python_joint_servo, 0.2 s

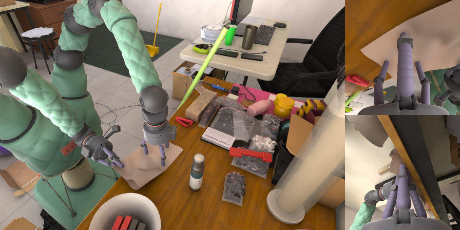R joints -23 21 73 94 31 -97 71, 495 -42 9, 99 -12 -5, -6 -6 -100, 5. L joints -13 32 27 76 -26 53 24, 571 69 9, 0 2 -100, -11 -99 -2, 79. Torso joints 42. Camera 846 -292 582, -39 65 -65, 85 52 0
right.servo_j([-0.407, 0.372, 1.277, 1.633, 0.537, -1.688, 1.233])
right.gripper.move(0.005)
left.servo_j([-0.233, 0.557, 0.466, 1.323, -0.454, 0.929, 0.418])
left.gripper.move(0.079)
torso.move(0.042)

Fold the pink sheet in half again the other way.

right.servo_j([-0.433, 0.348, 1.238, 1.677, 0.558, -1.683, 0.997])
right.gripper.move(0.001)
left.servo_j([-0.234, 0.560, 0.468, 1.324, -0.460, 0.929, 0.417])
